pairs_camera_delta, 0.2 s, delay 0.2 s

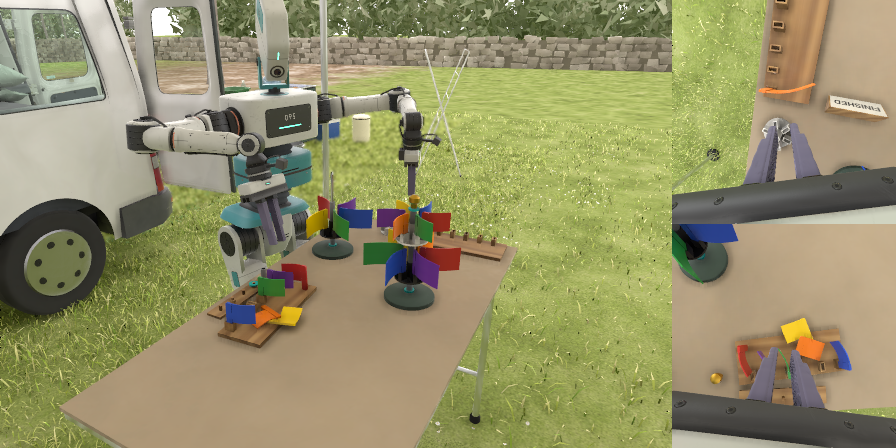R -160 40 1304, 23 95 19, -64 30 -71, 20. L 275 -122 1752, 6 86 50, -19 51 -84, 20. Base. Camera 1527, -1 -93 -38

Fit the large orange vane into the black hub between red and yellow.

R: position x=+0 y=+0 z=+0 | L: position x=+21 y=-1 z=+10 rotation rx=-0.9 ry=-14.3 rz=-9.3 | base forward=+0 left=+0 turn_left=+0.0
